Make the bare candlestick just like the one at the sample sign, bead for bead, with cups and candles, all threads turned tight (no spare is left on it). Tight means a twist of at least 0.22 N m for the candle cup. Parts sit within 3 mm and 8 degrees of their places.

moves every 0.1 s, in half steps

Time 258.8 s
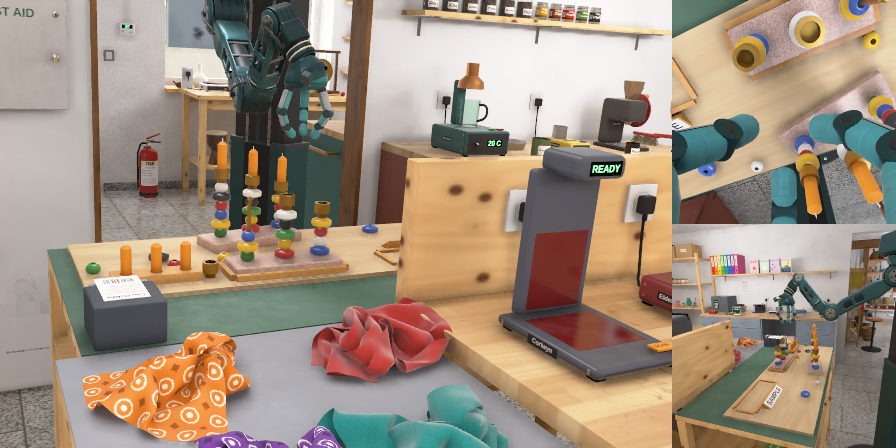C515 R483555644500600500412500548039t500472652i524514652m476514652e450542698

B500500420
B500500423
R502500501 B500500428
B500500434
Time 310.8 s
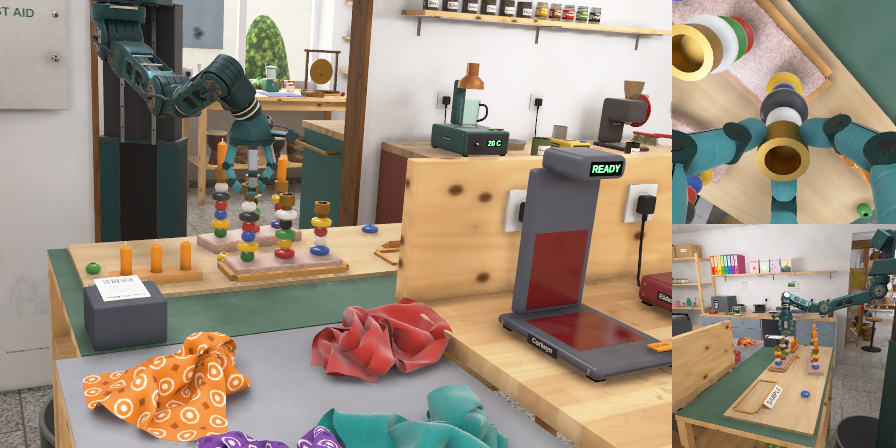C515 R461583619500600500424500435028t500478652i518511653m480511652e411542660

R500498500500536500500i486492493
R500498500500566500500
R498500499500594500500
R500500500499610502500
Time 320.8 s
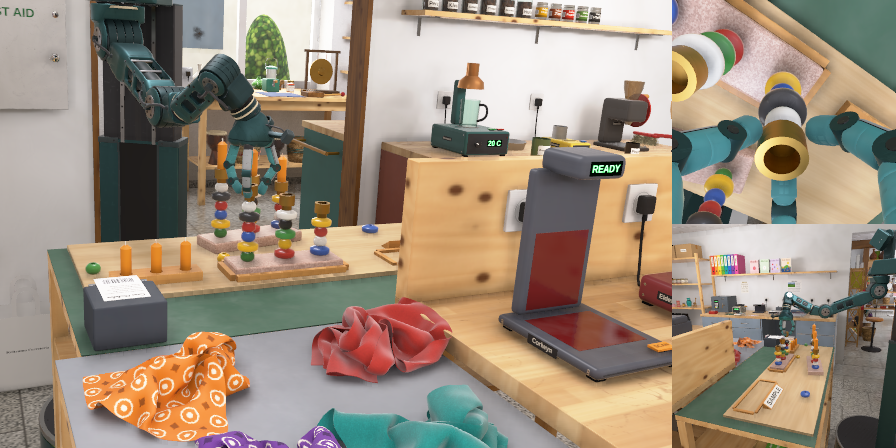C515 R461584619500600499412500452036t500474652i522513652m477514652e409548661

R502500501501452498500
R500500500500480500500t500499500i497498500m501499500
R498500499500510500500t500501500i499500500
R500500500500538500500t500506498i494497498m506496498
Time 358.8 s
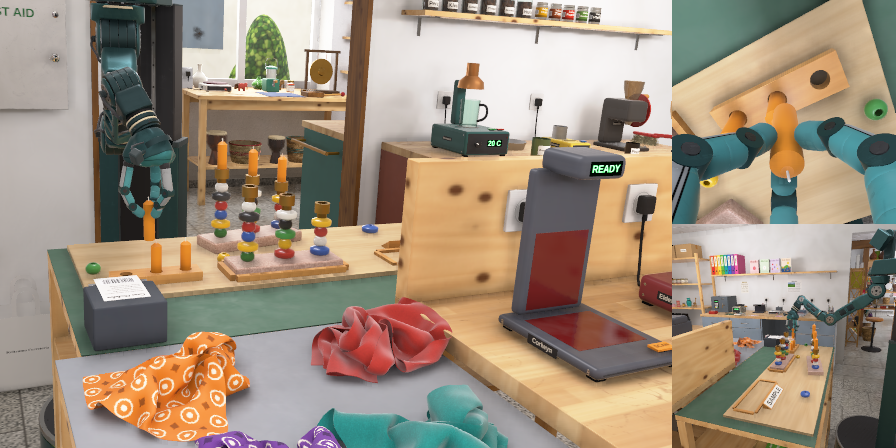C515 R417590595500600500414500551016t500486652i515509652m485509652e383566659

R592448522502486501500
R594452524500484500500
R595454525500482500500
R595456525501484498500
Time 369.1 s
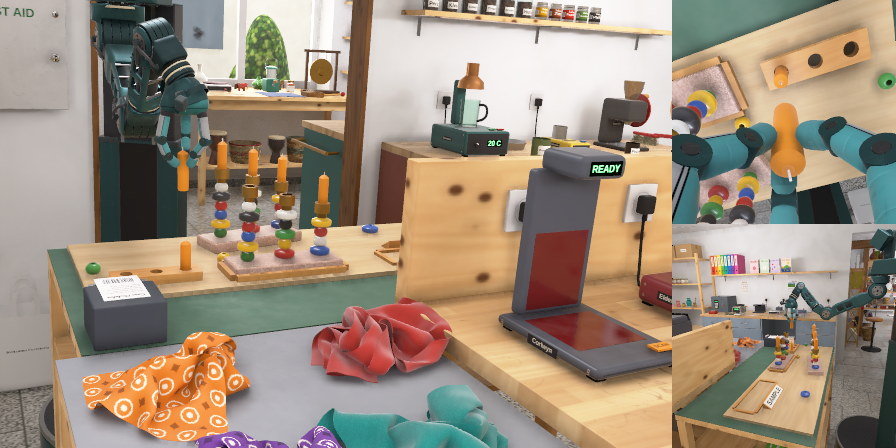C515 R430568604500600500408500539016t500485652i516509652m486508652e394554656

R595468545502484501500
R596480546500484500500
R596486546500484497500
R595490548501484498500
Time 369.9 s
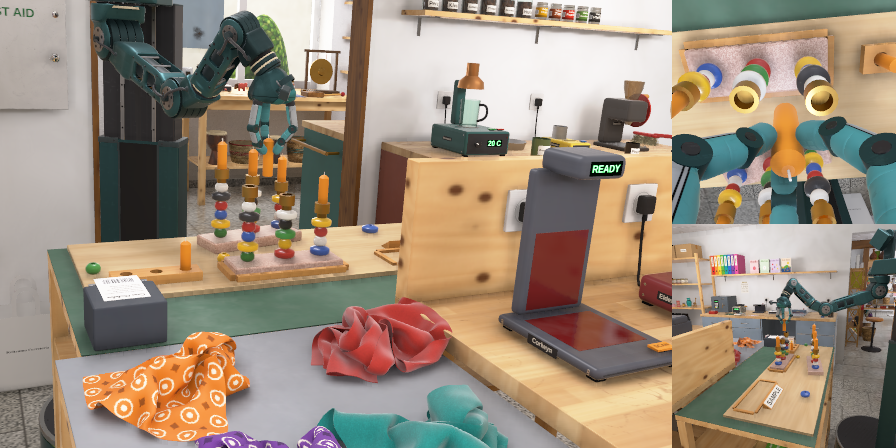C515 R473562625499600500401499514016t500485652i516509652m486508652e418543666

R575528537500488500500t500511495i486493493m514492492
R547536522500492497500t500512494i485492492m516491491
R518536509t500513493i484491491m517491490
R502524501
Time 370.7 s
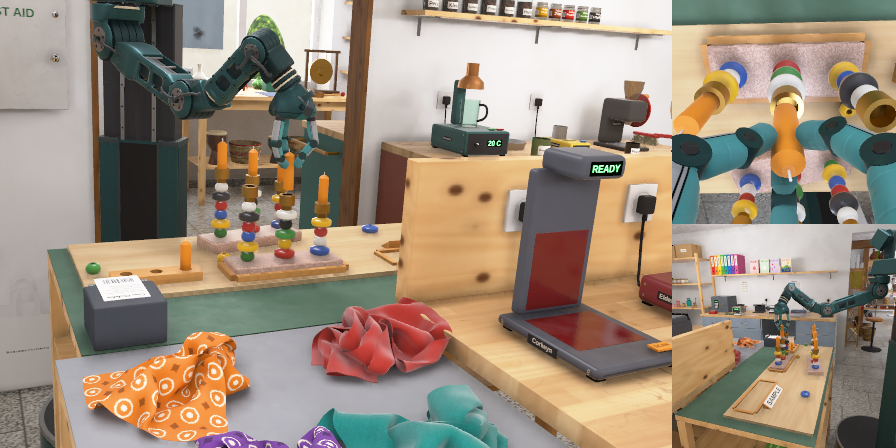C515 R481569629500600500400500510016t500485652i516509652m486508652e422544670

R498504499
R497508498
R497512498
R498516499
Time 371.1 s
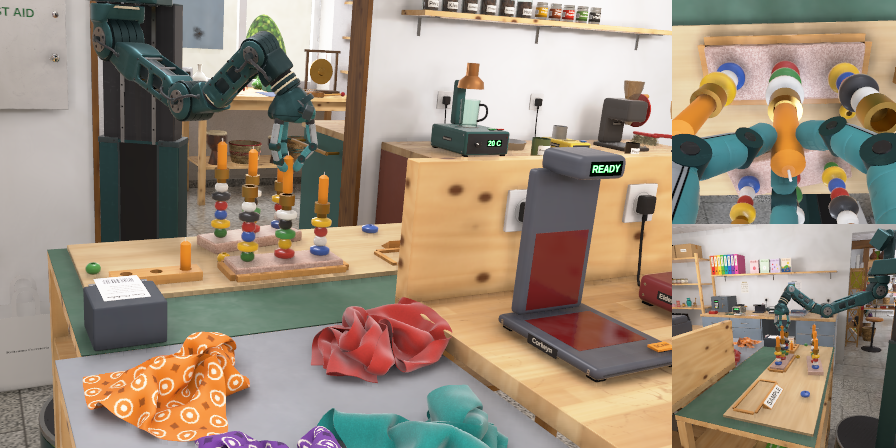C515 R481571628500600500400500510016t500485652i516509652m486508652e421545670

R500522500
R500526500
R500522500
R500514500
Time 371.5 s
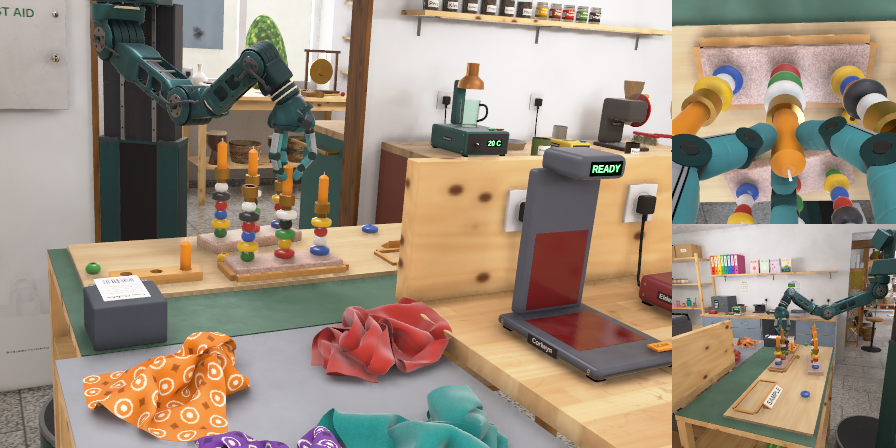C515 R481576628500600500400500510016t500485652i516509652m486508652e421548671

R500506500
hold
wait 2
Rt500504498i494497497m506497497
Rt500500499i499500500m501500500
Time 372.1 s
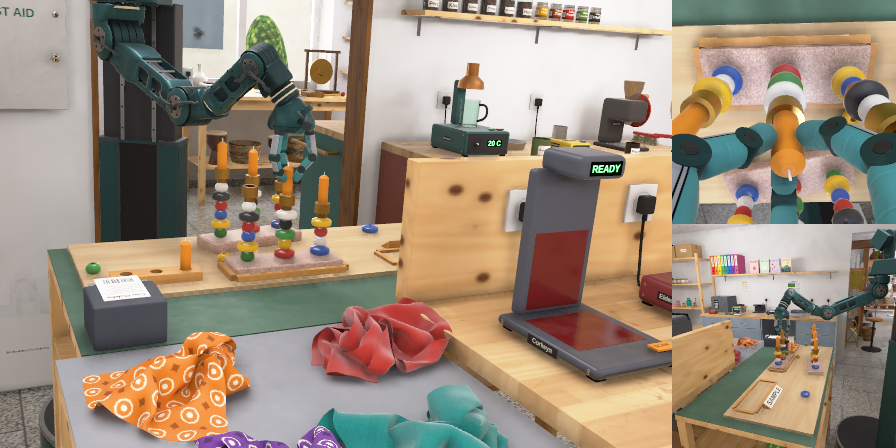C515 R481577628500600500400500510017t500485652i516509652m485508652e420548671

Rt500499500i501500500m499500500
Rt500499500i501501500m499501500
Rt500498500i502501500m498501500
Rt500497500i502501500m498501500
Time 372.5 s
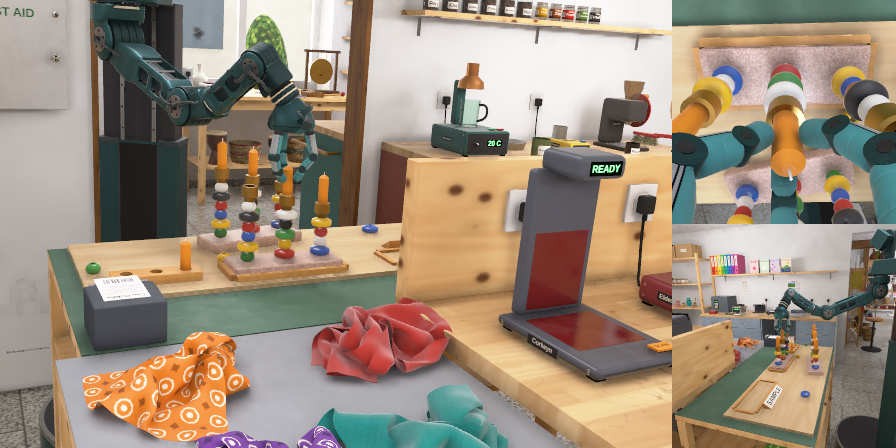C515 R481577628500600500400500510021t500483652i518510652m484509653e420548671

Rt500492500i505503500m495503500
Ri504502500
Ri502501500
hold
hold
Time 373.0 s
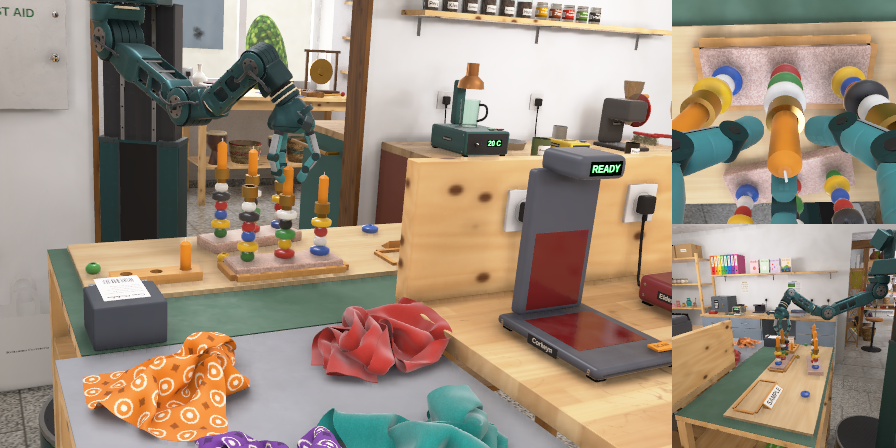C515 R481577628500600500400500510033t500475652i522513652m479512653e420548671

hold
R499464502
R494434498500502500500
R465432483500508500500
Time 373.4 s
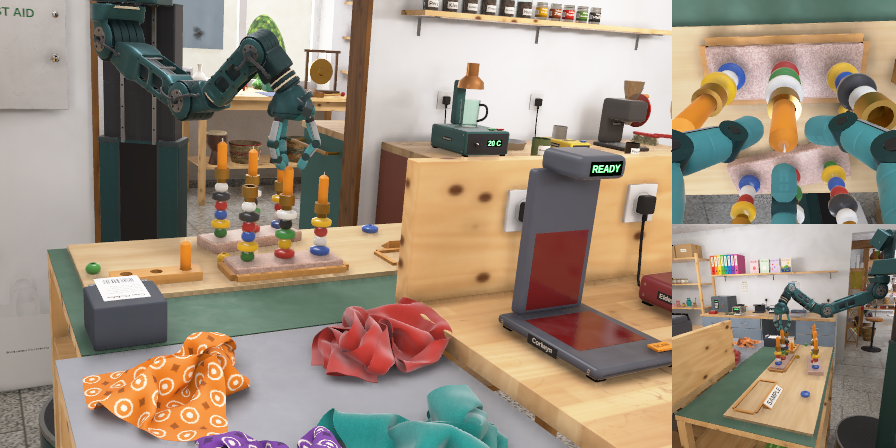C515 R480568628500600500401500511033t500475652i522512652m479512653e421545670

R431460468502512501500
R408494458502514501500
R402522453500516500500
R401538451500518500500
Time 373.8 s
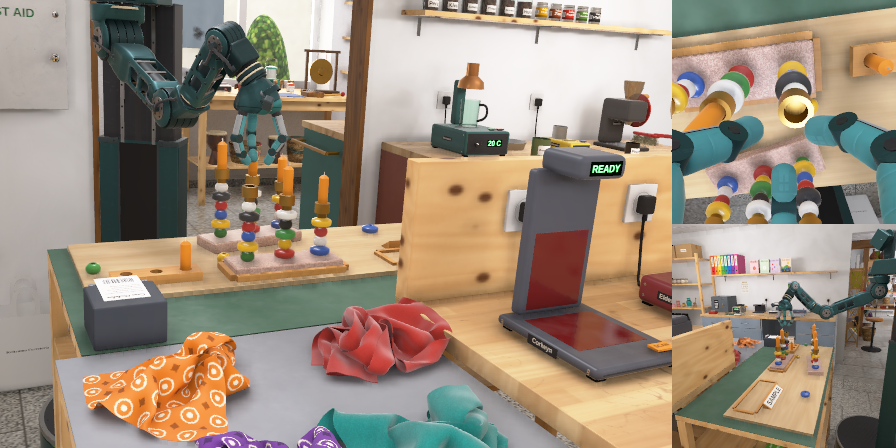C515 R464567620501600500402501520033t500475652i522512652m479512653e413549665

R404542454500516503500
R407548456500516503500
R411556457500514500500
R419568461500514500500
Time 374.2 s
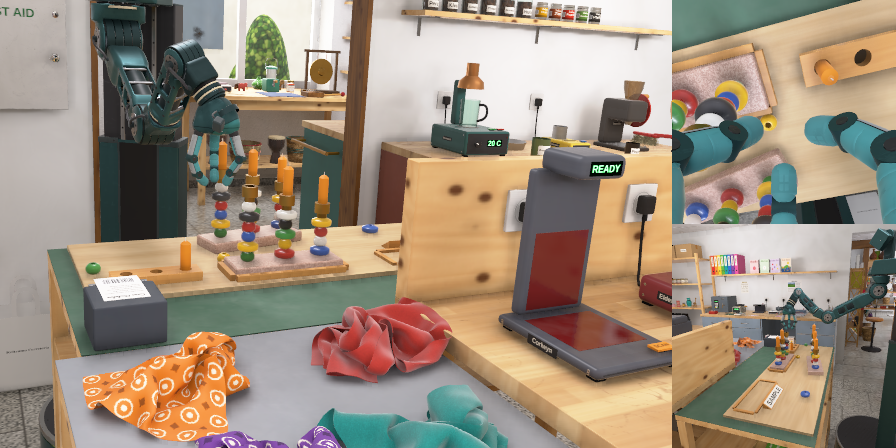C515 R442579610501600500405501532033t500475652i522512652m479512653e401559662

R428580465500512500500
R444592474500510503500
R462598483499508502500
R481586492
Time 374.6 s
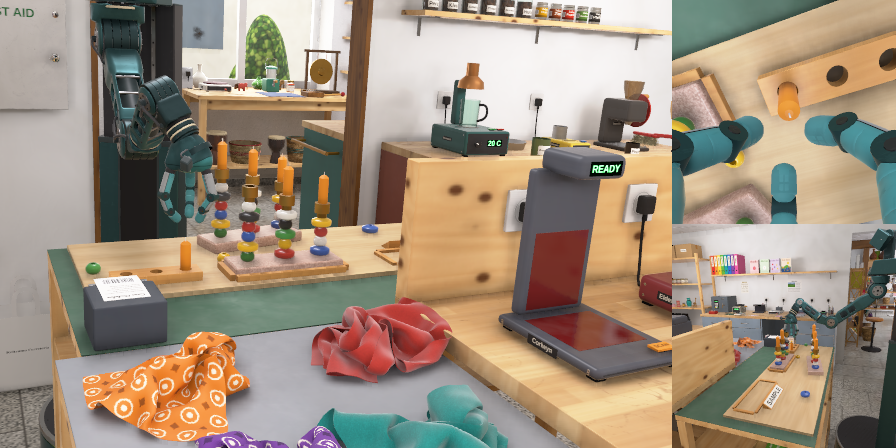C515 R432595605500600500408500538033t500475652i522512652m479512653e392569665

R492564497500502500500
R498534499
hold
hold
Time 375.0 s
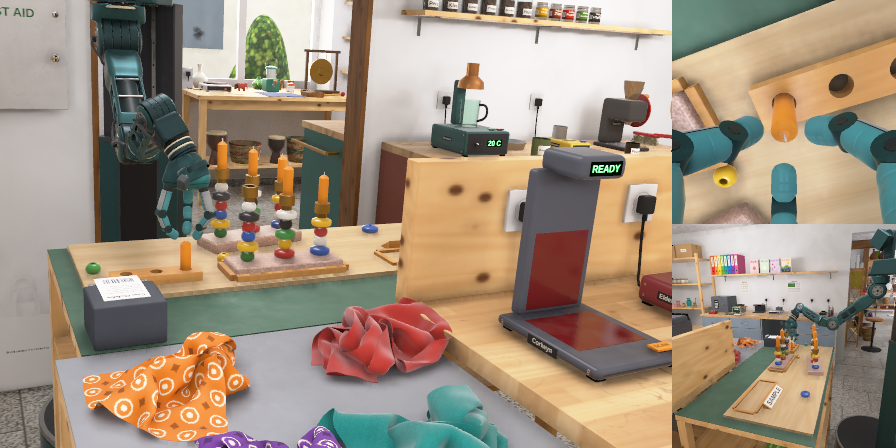C515 R431604604500600500408500539033t500475652i522512652m479512653e390572667

hold
hold
R500520500
R500542500
R500548500
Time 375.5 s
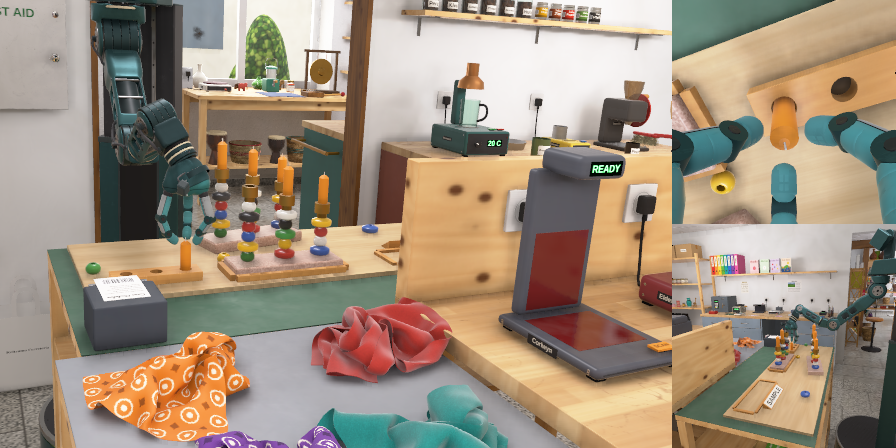C515 R431608605500600500408499539033t500475652i522512652m479512653e389573668

R500536500t500503500i498499500m503498500
R500524500t500505500i496498500m505497500
R500512500t500505500
Rt500505500i496498500m505497500
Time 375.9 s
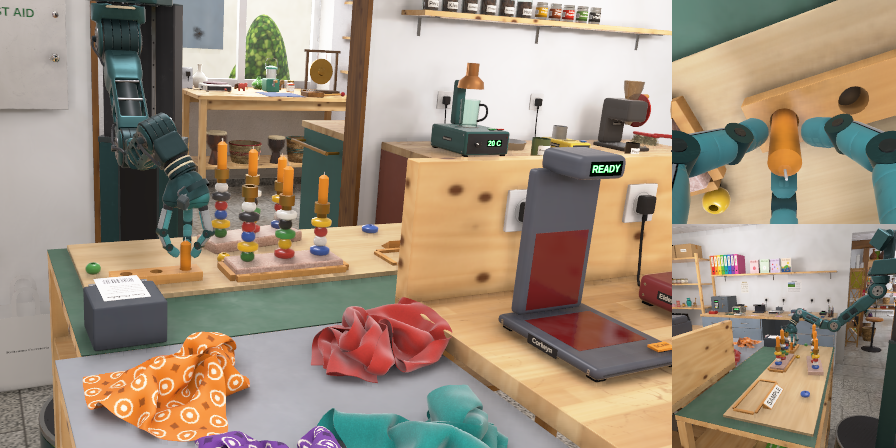C515 R431614604500600500408500539025t500480652i519511652m482510653e389574669

Rt500505500i496498500m505497500
Rt500505500i496498500m505497500
Rt500501500i498499500m501499499
Rt500505498i494496497m507496496
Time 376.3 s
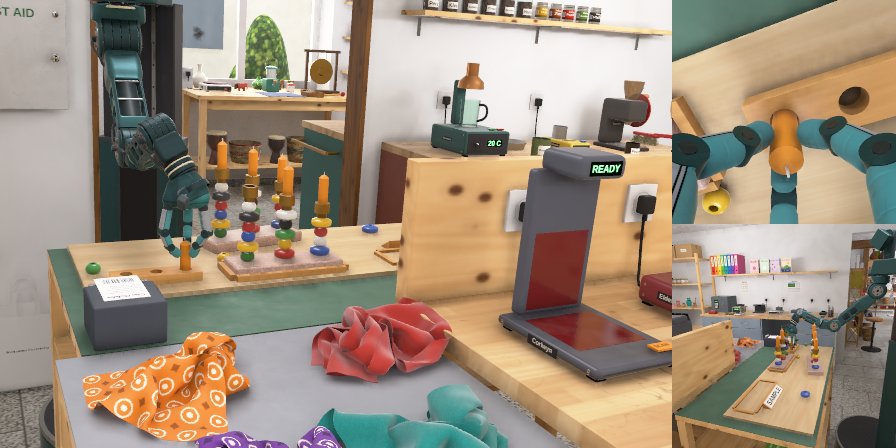C515 R431614605500600500408500539019t500483653i517510653m485508654e389575669

Rt500509495i488493493m513492492
Rt500513493i483490490m517490490
Ri484491491
hold
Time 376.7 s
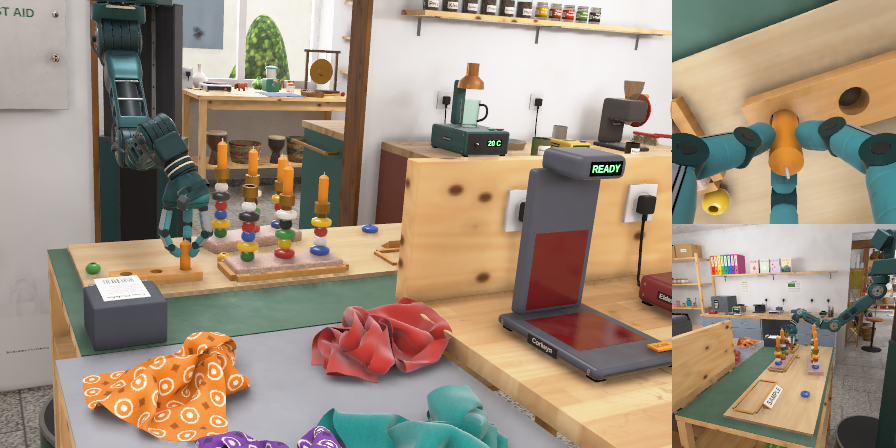C515 R431614604500600500408500539016t500484652i515509652m487508652e389575669

hold
R500496500
R500488500
R500460500
R500432500
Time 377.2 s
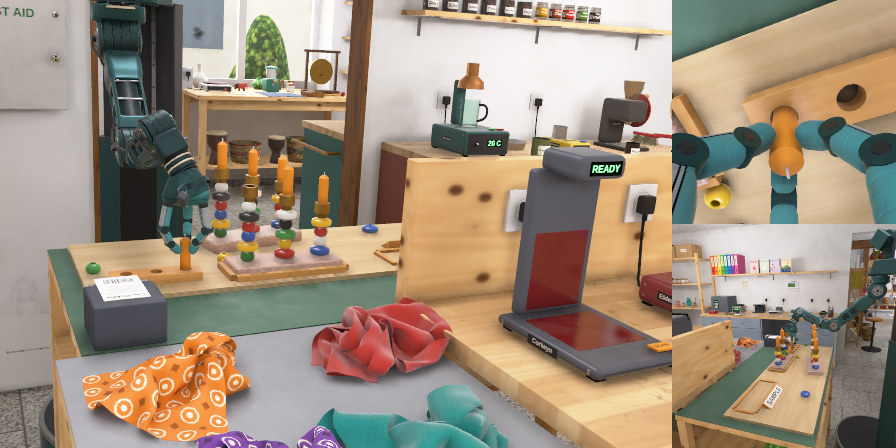C515 R431611605500600500408500539016t500484652i515509652m487508652e389574668

R498410499500498500500
R500398500
R500392500500498500500
R503392502500498500500
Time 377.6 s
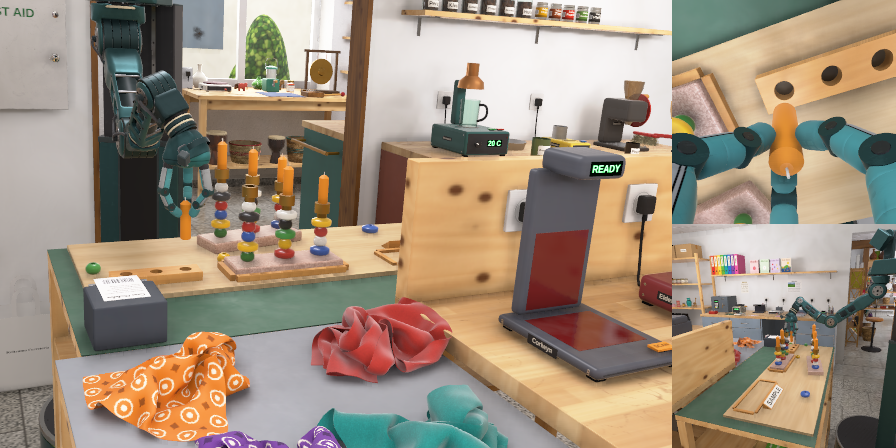C515 R431590604500600500408500538016t500485652i515509652m487508652e392567663

R512394507502496501500
R526398513502496501500
R547410522500496500500
R563426533500494500500
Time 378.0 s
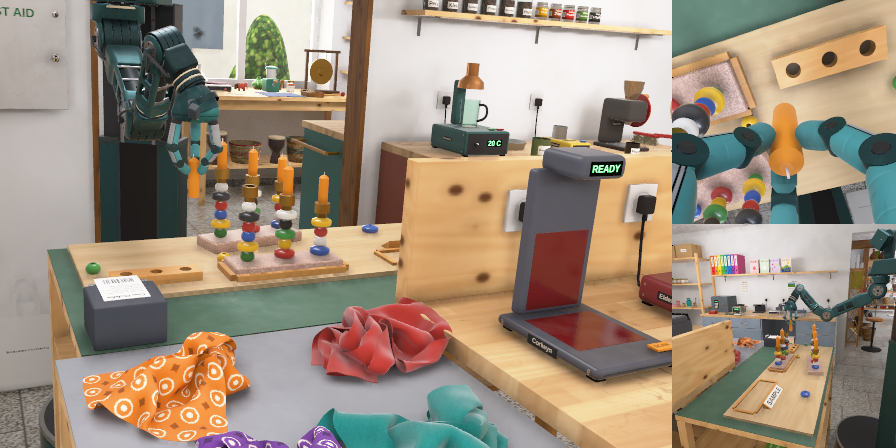C515 R435571606500600500407500536016t500485652i515509652m487508652e398555658

R580448541500492500500
R589466543502492501500
R590482544500492500500
R583494541500492500500
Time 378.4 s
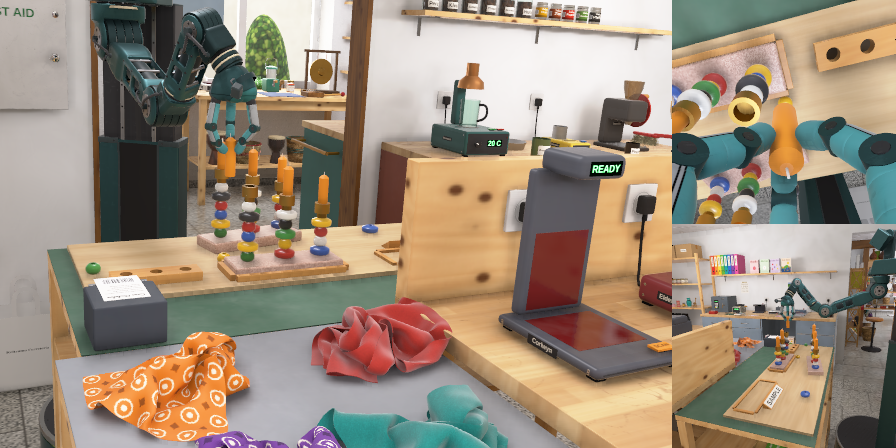C515 R454561616499600500405499530016t500485652i515509652m487508652e409548661

R554510528501494498500
R527520514
R508518503
hold
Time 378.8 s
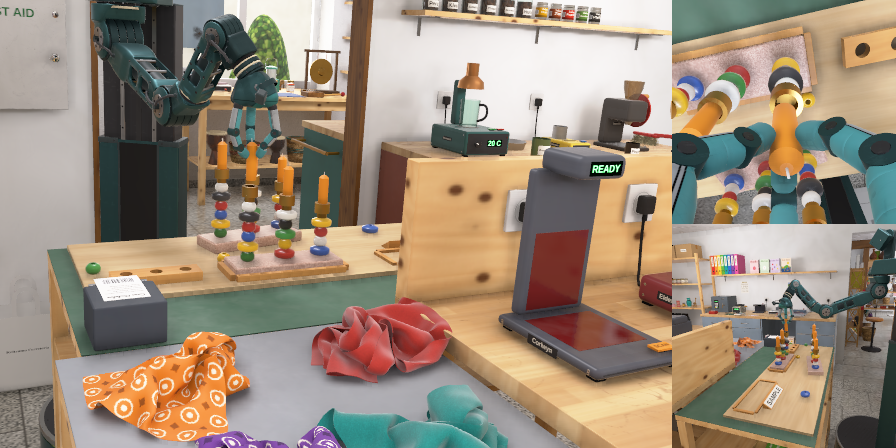C515 R462564620500600500404500528016t500485652i515509652m487508652e413548664

hold
hold
R498504499
R498510496
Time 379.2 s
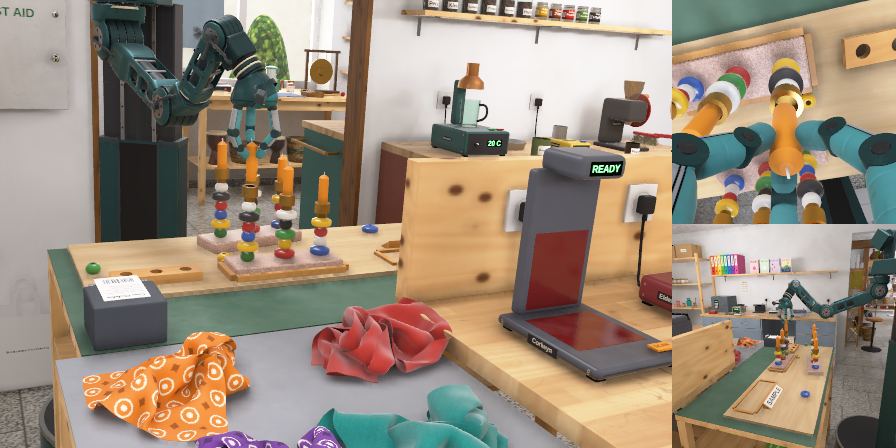C515 R462564620500600500404500528016t500485652i515509652m487508652e413548664

R498514496
R498516499
R500522500
R500524500
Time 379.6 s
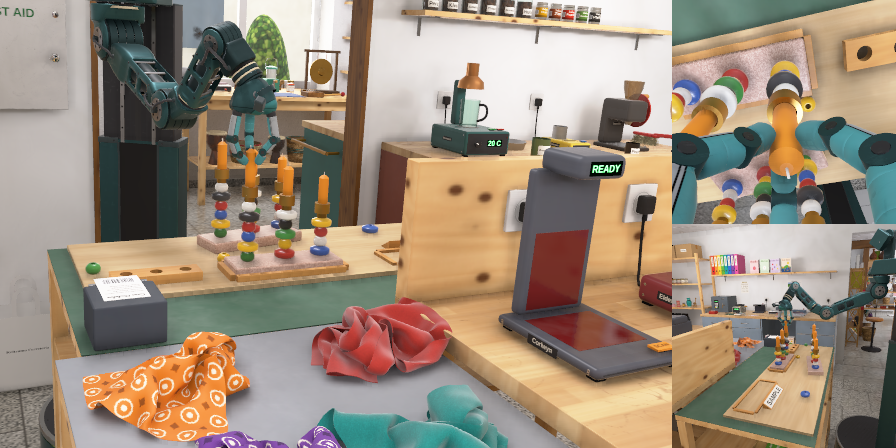C515 R462568619500600500404500528016t500485652i515509652m487508652e412550665

R500520500
R500514500
R500508500
hold
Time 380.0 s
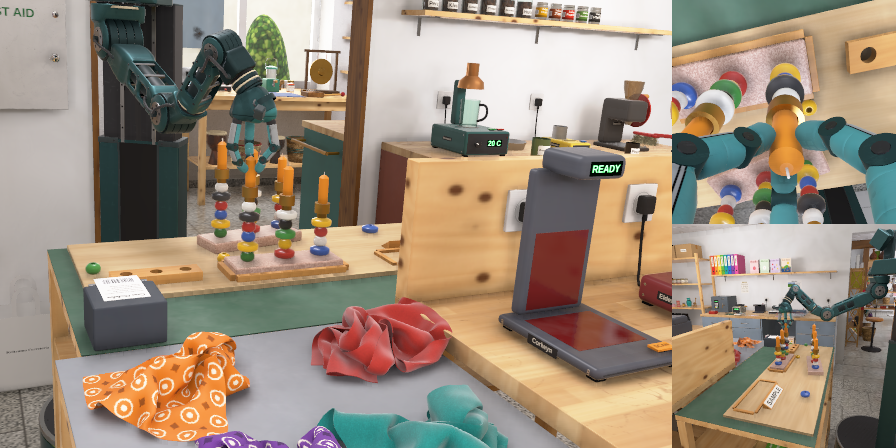C515 R462571619500600501404500528016t500485652i515509652m487508652e412552665

hold
Rt500509496i488493494m512494494
Rt500503499i496498498m504498498
Rt500499500i501500500m499500500
Rt500499500
Rt500498500i501501500m499501500
Rt500498500i502501500m498501500
Rt500494500i505503500m494503500
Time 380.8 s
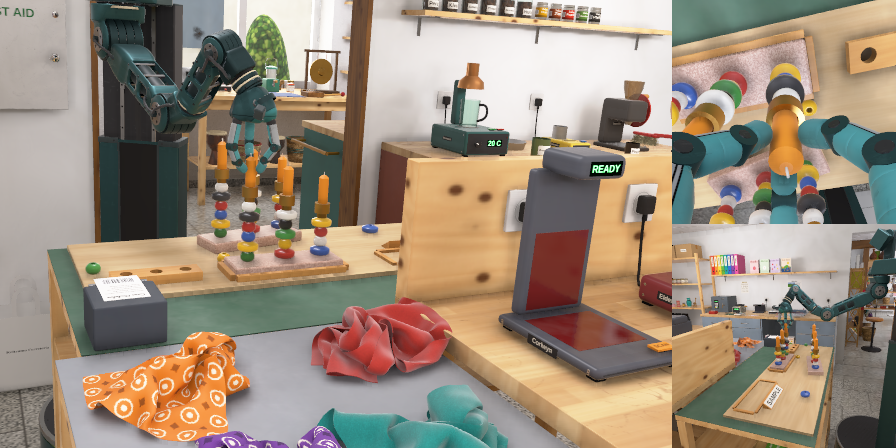C515 R462571619500600500404500528021t500482652i518510652m484509653e412552665

Rt500494500m494503500
Ri502501500
Ri501500500
hold
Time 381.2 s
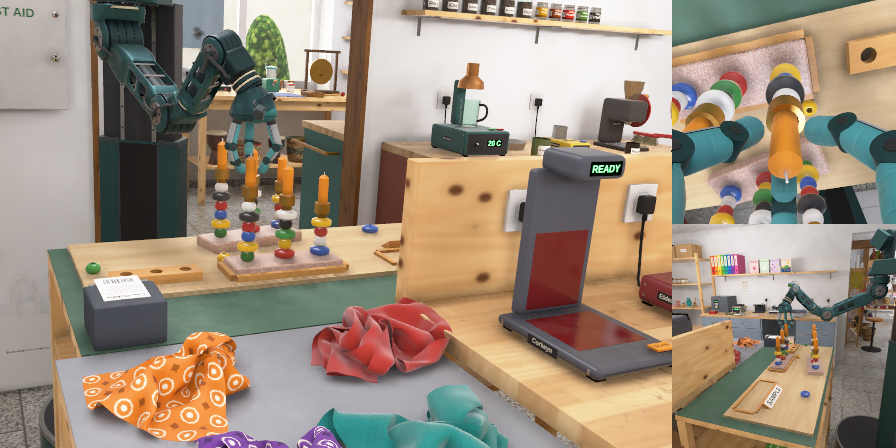C515 R462571619500600500404500528032t500476652i521512652m479512653e412552665

hold
R497464500495498496500t500494500i505503500m495503500
R496428502492498494500t500489500i509505500m491505500
R487404513486498489500t500485500i513508500m487508500
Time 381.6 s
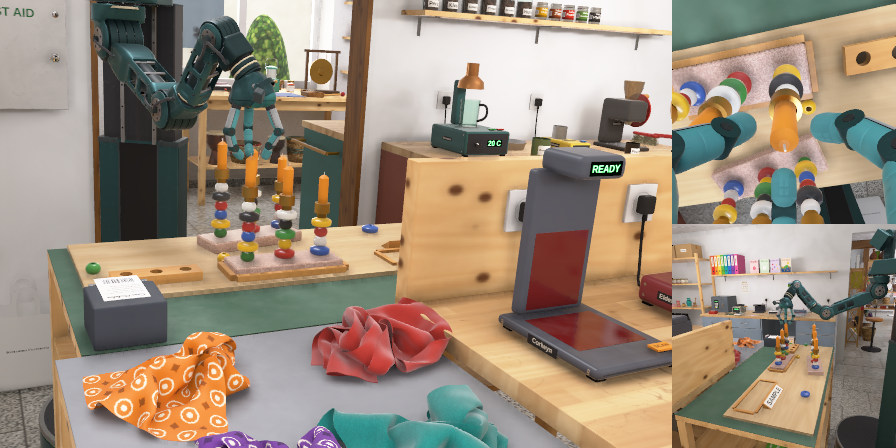C515 R461562619503600496404504527047t500467653i527516652m473516653e412550664

R475404528482496483500t500487500i512507500m488507500
R461426543476494478500
R450456553472494478500
R447480557472494478500
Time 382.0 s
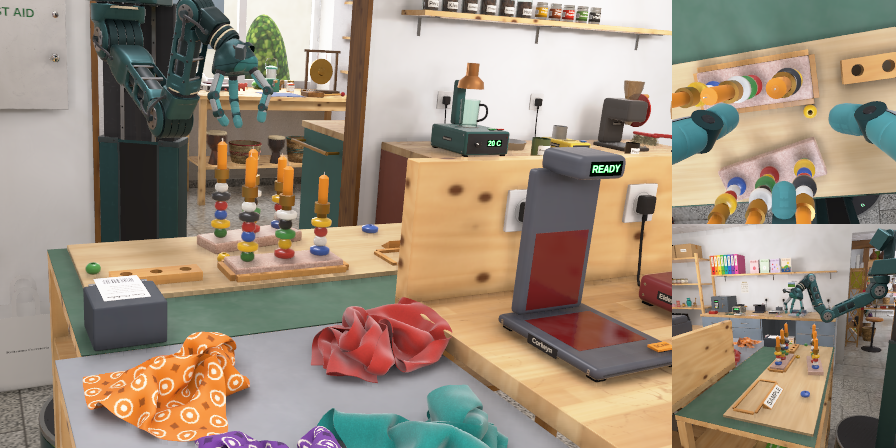C515 R455548626517597481405521521069t500457653i537521652m463521653e410555665

R447492557472494478500
R454506551476496478500
R462514541480496484500
R478512524489498491500
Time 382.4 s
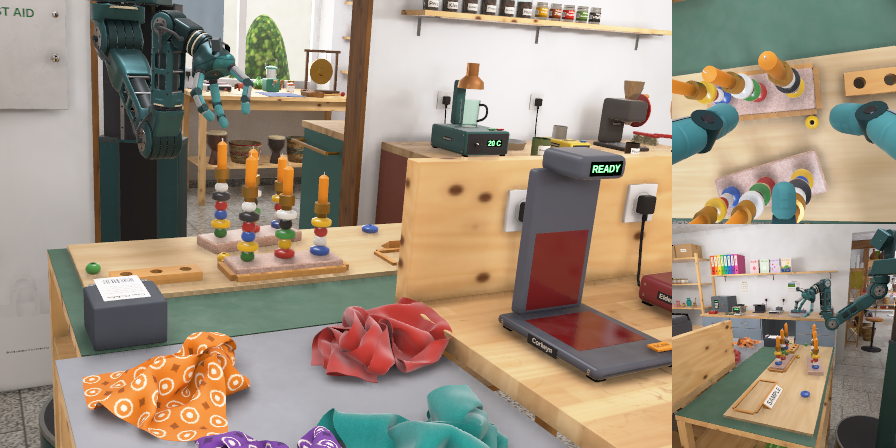C515 R445548637533587463409540512069t500457653i537522652m463521653e402569671

hold
hold
R501502498
hold
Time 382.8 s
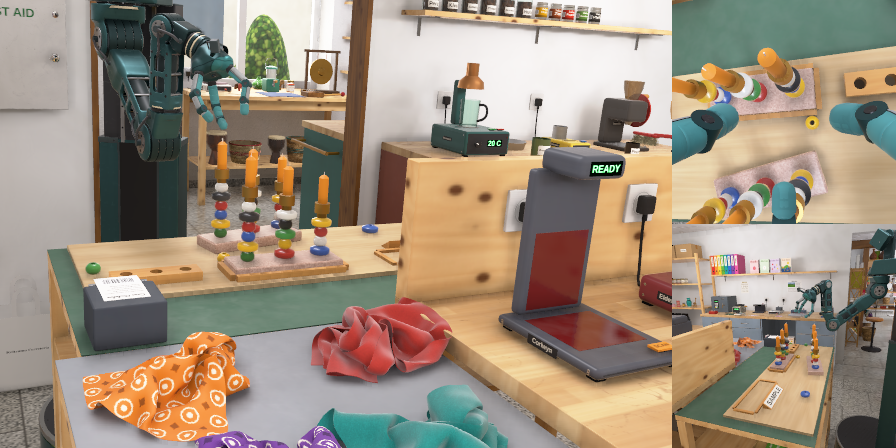C515 R445549637534586463409540512069t500457653i537522652m463521653e401570672

hold
hold
hold
hold
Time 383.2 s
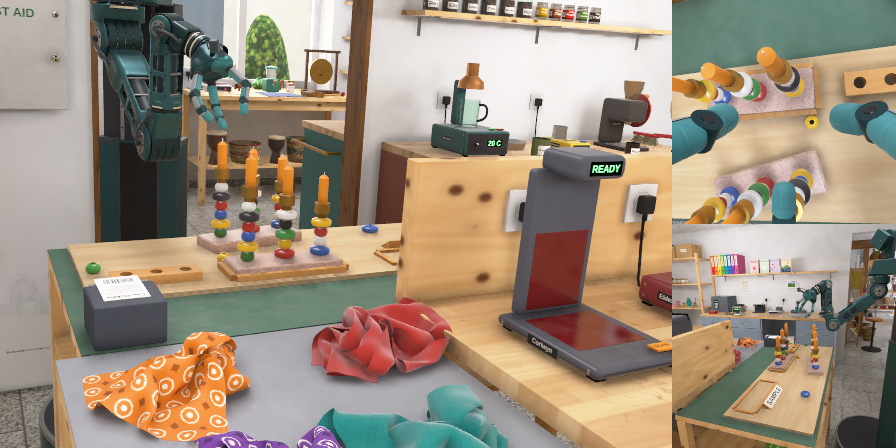C515 R445549637534587463409540512069t500457653i537522652m463521653e401570672

hold
hold
hold
hold
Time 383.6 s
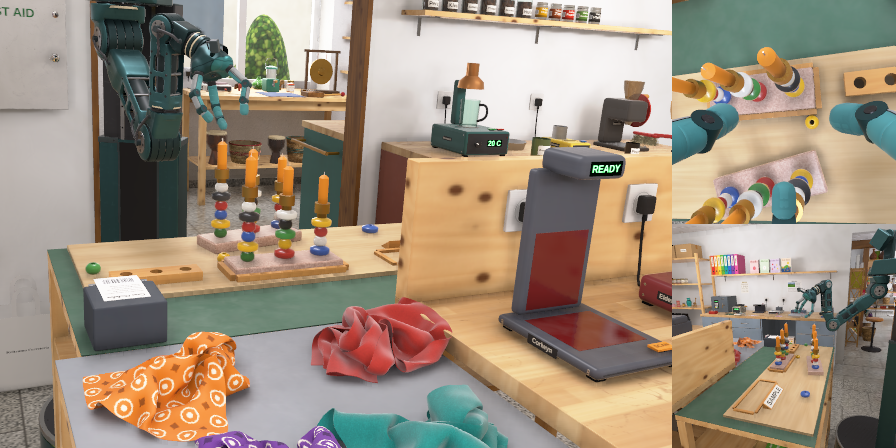C515 R445549637534587463409540512069t500457653i537522652m463521653e401570672

hold
hold
hold
hold
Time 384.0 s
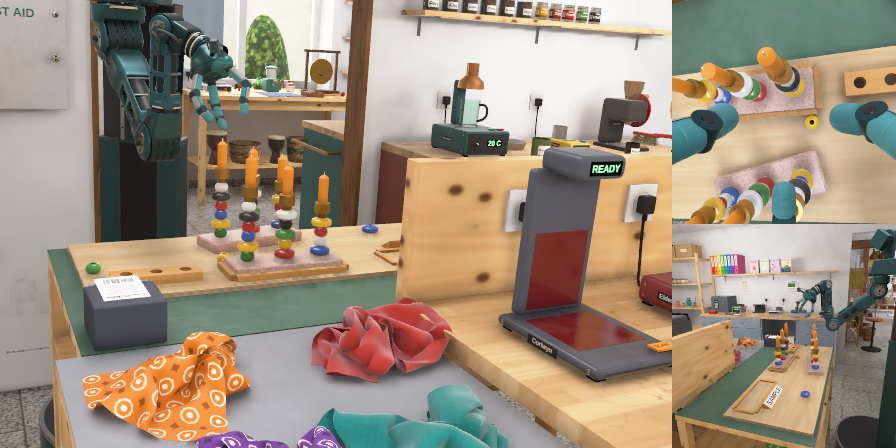C515 R445549637534587463409540512069t500457653i537522652m463521653e401570672

done
